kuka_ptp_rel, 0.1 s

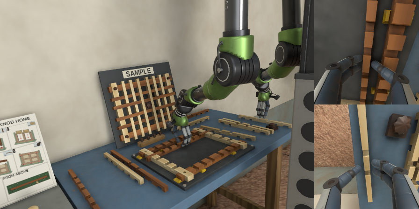R joints 47 -18 89 -38 -48 -113, 236 -461 50, 0 0 -100, 6 100 0, 24, tips 0 -21 145, 12 20 147, -12 20 147. L joints -25 -8 78 -19 -35 -150, 410 88 33, -3 0 -100, 99 -13 -3, 21, tips 0 19 145, 12 -18 146, -12 -19 147. Torso joints 824. Base. Camera -251 863 494, 70 -67 -25, -70 -70 -8

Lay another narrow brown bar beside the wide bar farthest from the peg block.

R: GRIP(24.6)
L: PTP_REL {A1 0.35, A2 -0.87, A3 2.78, A4 0.87, A5 -1.79, A6 -1.12}
L: GRIP(21.5)
L: SET_thumb({thumb_x 0.0, thumb_y 1.0, thumb_z 0.0})
